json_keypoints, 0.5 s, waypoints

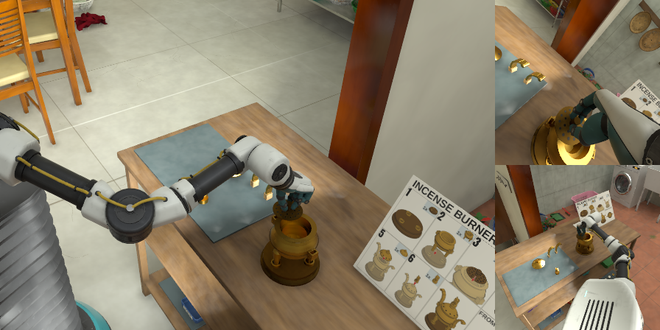R 445 -690 183, -1 0 -100, 95 -30 -1, 7, tips 15 35 124, 24 58 125, 6 56 125, -10 42 56, -22 42 51. Base. Camera -429 -1053 1088, 67 38 -64, 52 -85 5
{"arm": {"points": [446.5, -690.7, 303.4, 432.3, -686.2, 183.6, 457.9, -694.3, 183.3], "thumb": [15.1, 35.2, 123.8], "index": [24.1, 57.7, 125.5], "middle": [5.6, 56.4, 124.6], "ring": [-10.0, 42.4, 55.9], "little": [-22.0, 42.2, 50.8]}, "base": [0.0, 0.0, 0.000]}

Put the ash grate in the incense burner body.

{"arm": {"points": [423.1, -727.1, 293.2, 413.3, -724.0, 173.2, 432.4, -730.0, 173.2], "thumb": [17.1, 49.9, 118.9], "index": [22.1, 48.6, 122.2], "middle": [5.5, 50.1, 121.8], "ring": [-10.5, 41.9, 56.5], "little": [-21.6, 42.2, 50.7]}, "base": [0.0, 0.2, 0.000]}
